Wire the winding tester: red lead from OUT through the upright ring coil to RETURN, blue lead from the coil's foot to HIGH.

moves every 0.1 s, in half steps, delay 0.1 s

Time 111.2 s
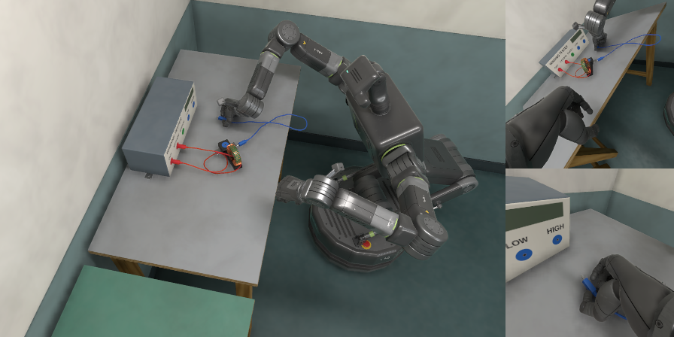C554 R471805524458591494486500599012t517528606i517566608m507544574r490540566l478539560e529740569 L533774417507599508574500433012t515472624i515434626m506456574r490460566l479461560e616750373

R502496498500536500500
R502498500500536500500
R504500502500538500500
R504498500500536500500
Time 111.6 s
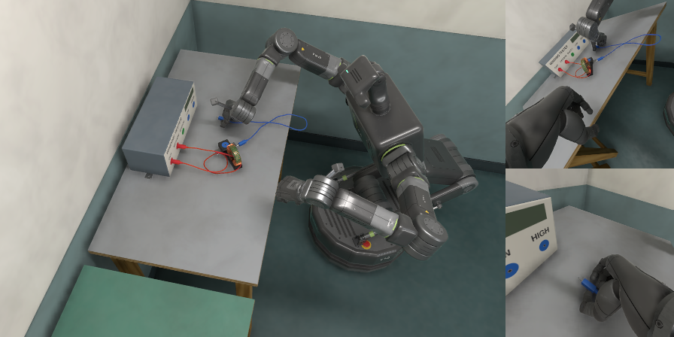C554 R471805524458591505513500599012t517528606i517566608m507544574r490540566l478539560e527742561 L533774417507599508574500433012t515472624i515434626m506456574r490460566l479461560e616750373

R502500500500534500500
R502500502500526500500
R504500502500518500500
hold
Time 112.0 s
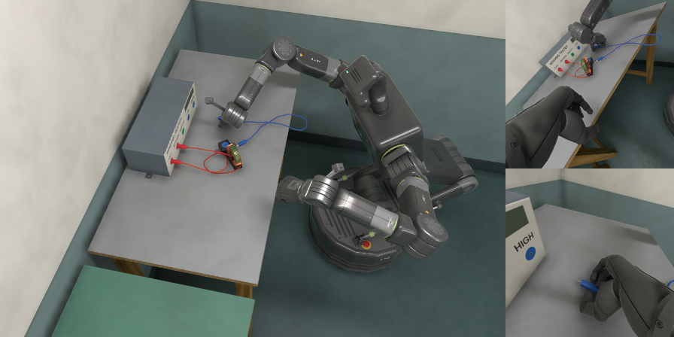C554 R472805524461591515535500594012t517528606i517566608m507544574r490540566l478539560e525745554 L533774417507599508574500433012t515472624i515434626m506456574r490460566l479461560e616750373

hold
hold
Rt500505500i501495500
hold
Ri501495500
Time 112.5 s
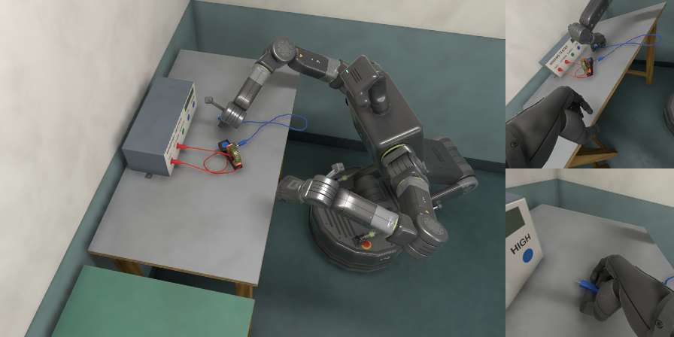C554 R472805524461591516537500593011t517528606i517565608m507544574r490540566l478539560e525745554 L533774417507599508574500433012t515472624i515434626m506456574r490460566l479461560e616750373

Ri500495500
Rt500501500i500495500
Rt500502500i500495500
Rt500499500i500499499
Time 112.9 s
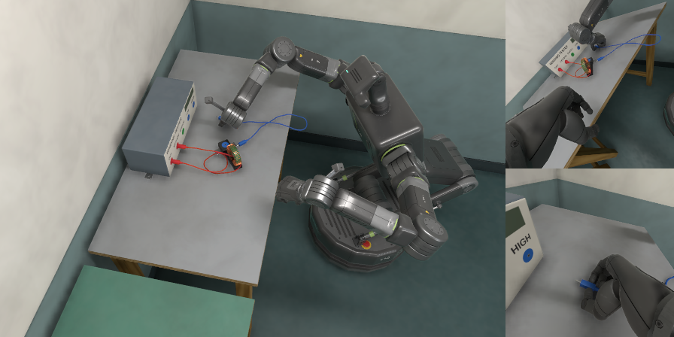C554 R472805524461591516537500593004t517533606i518559608m507544574r490540566l478539560e525745554 L533774417507599508574500433012t515472624i515434626m506456574r490460566l479461560e616750373

Rt501506496i502493495m500500498r500500498l501500499
Rt502514492i503487491m500500497r500500497l501500497
Rt503519489i504483489m500500497
Rm500500497r500500497l501500497
